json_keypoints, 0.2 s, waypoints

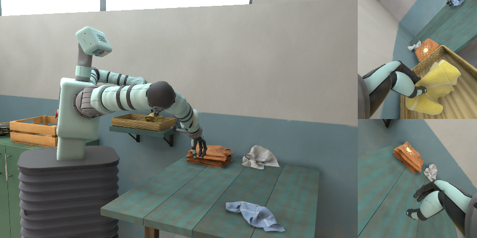R 499 -218 934, 0 0 -100, 83 55 0, 31, tips 13 18 105, 18 61 105, 3 61 106. L 474 370 1024, 0 -1 -100, -83 56 -1, 1, tips 13 -26 105, 18 -39 105, 4 -39 105. Base. Camera -67 -1502 1324, 34 93 -16, 94 -34 3
{"right": {"points": [498.6, -218.5, 1053.6, 477.6, -232.1, 933.5, 519.9, -204.1, 933.7], "thumb": [12.6, 17.6, 104.5], "index": [18.0, 61.0, 105.3], "middle": [3.1, 61.0, 105.8]}, "left": {"points": [473.1, 370.5, 1144.0, 465.0, 375.5, 1023.9, 482.1, 364.0, 1024.1], "thumb": [12.9, -26.0, 104.9], "index": [17.5, -39.2, 104.5], "middle": [3.8, -39.4, 105.4]}, "base": [0.0, 0.0, 0.000]}

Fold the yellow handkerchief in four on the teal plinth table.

{"right": {"points": [498.7, -218.6, 1053.4, 478.0, -232.0, 933.3, 519.9, -204.2, 933.6], "thumb": [12.5, 17.3, 104.5], "index": [17.9, 60.5, 105.4], "middle": [3.1, 60.5, 105.7]}, "left": {"points": [472.2, 370.1, 1162.6, 464.3, 375.0, 1042.6, 480.8, 363.9, 1042.7], "thumb": [13.8, -36.7, 102.2], "index": [16.9, -34.0, 102.8], "middle": [3.3, -36.4, 104.3]}, "base": [0.0, -0.1, 0.001]}
